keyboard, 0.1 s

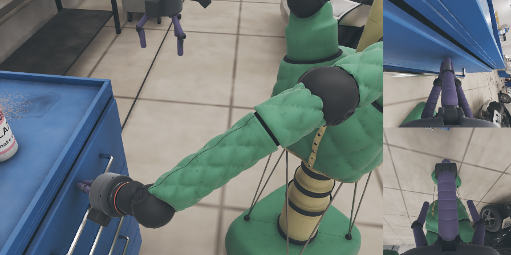R -63 395 758, 0 100 0, -60 0 80, 102. L -244 593 473, -72 44 53, -26 -88 39, 2. Camera 686, 0 66 75, 100 0 0

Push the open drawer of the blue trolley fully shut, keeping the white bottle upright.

L> a2 w1 x2
